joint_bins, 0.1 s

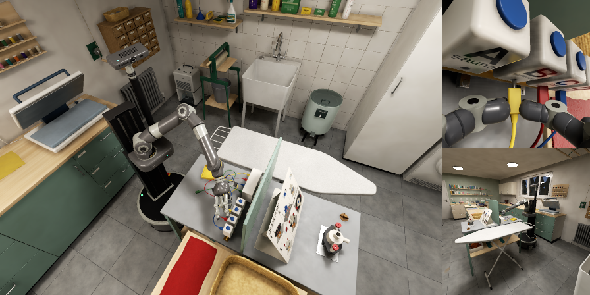R joints -63 58 -63 100 15 11 74, 790 77 957, 72 -39 -58, 18 -70 70, 8, tips 0 -18 158, 30 94 177, 0 13 160, -30 93 177. Torso joints 709. Base. Camera 1153 -302 2134, -47 46 -75, 73 68 -4

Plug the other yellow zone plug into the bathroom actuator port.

128 128 128 127 128 129 128 0 128 128 128 128 128 128 128 128 128 128 129 127 128 128 128 128
